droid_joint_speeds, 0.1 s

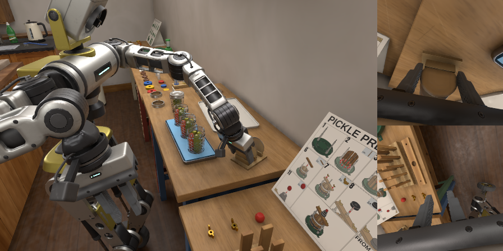R joints 102 105 -84 128 -88 90 95, 316 -421 1062, 29 0 -96, -91 -31 -28, 28. L joints 86 -12 -110 47 -105 82 -70, 561 -16 899, 30 32 -90, -72 69 0, 65. Torso joints 437. Base. Camera 478 -705 1413, -12 86 -50, 99 12 -3

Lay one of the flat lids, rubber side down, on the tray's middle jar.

[0.00, 0.00, 0.00, 0.00, 0.00, 0.00, 0.00, 0.75, 0.29, 0.20, 0.17, 0.35, 0.15, 0.17, 0.01, 0.43, 0.001, 0.000, 0.000, 0.00]
